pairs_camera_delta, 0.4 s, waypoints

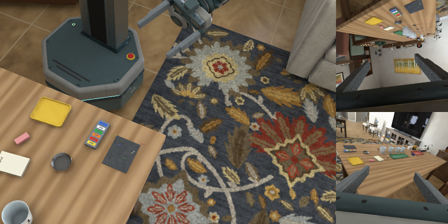R -739 -313 1095, 34 92 -21, -88 24 -40, 128. L -37 -218 1075, -78 61 -17, 62 71 -32, 128. Camera 1070, 10 -51 -85

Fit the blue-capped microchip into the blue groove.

L: position x=-5 y=+13 z=+7 rotation rx=+2.1 ry=-1.6 rz=+0.6 grip=-57
